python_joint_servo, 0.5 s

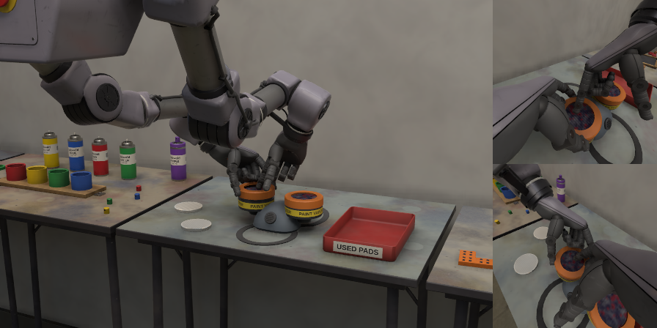R joints 34 -12 63 17 -86 -15, 567 -65 100, -43 20 -88, 81 51 -28, 71, tips 15 -12 123, 26 104 125, 5 44 74, -11 40 66, -27 38 60. L joints 36 -13 50 34 -65 -14, 598 -19 80, -32 -54 -78, -90 42 7, 51, tips 11 -3 124, 25 -94 126, 5 -44 67, -11 -40 59, -27 -38 54. Torso joints 531. Base. Camera -651 -733 499, 84 49 -24, 51 -86 -1
right.servo_j([0.591, -0.214, 1.103, 0.288, -1.499, -0.262])
right.gripper.move(0.071)
right.move_thumb(0.015, -0.012, 0.123)
right.move_index(0.026, 0.104, 0.125)
right.move_middle(0.005, 0.044, 0.074)
right.move_ring(-0.011, 0.040, 0.066)
right.move_little(-0.027, 0.038, 0.060)
left.servo_j([0.625, -0.224, 0.881, 0.600, -1.138, -0.239])
left.gripper.move(0.051)
left.move_thumb(0.011, -0.003, 0.124)
left.move_index(0.025, -0.094, 0.126)
left.move_middle(0.005, -0.044, 0.067)
left.move_ring(-0.011, -0.040, 0.059)
left.move_little(-0.027, -0.038, 0.054)
torso.move(0.531)
base.move(0.000, 0.000, 0.000)

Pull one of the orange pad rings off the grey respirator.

right.servo_j([0.594, -0.218, 1.054, 0.254, -1.503, -0.251])
right.gripper.move(0.067)
right.move_index(0.025, 0.098, 0.127)
right.move_middle(0.005, 0.044, 0.075)
right.move_little(-0.027, 0.037, 0.060)
left.servo_j([0.598, -0.232, 0.974, 0.578, -1.192, -0.202])
left.gripper.move(0.036)
left.move_thumb(0.020, -0.051, 0.116)
left.move_index(0.020, -0.042, 0.116)
left.move_middle(0.005, -0.044, 0.064)
left.move_ring(-0.011, -0.041, 0.057)
left.move_little(-0.027, -0.039, 0.052)
torso.move(0.530)
